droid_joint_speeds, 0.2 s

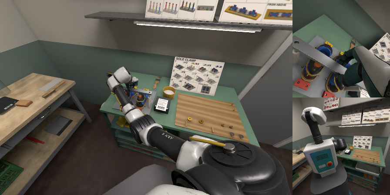R joints 46 -6 61 -33 -80 47, 652 -251 186, 3 -1 -100, 69 -72 3, 22, tips 15 29 124, 23 66 126, 6 66 125, -10 43 56, -22 42 51. Torso joints 455. Base. Head -30 45. Camera 64 -44 710, 61 -35 -71, -50 -87 0

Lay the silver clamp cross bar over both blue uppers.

[-0.05, 0.00, 0.00, -0.02, 0.07, 0.03, 0.93, 0.000, 0.000, 0.000, 0.000, 0.000, 0.000, 0.000, 0.000, 0.000, 0.000, 0.000, 0.000, 0.000, 0.000, 0.000, 0.000, 0.000, 0.000, 0.00, 0.00, 0.00]
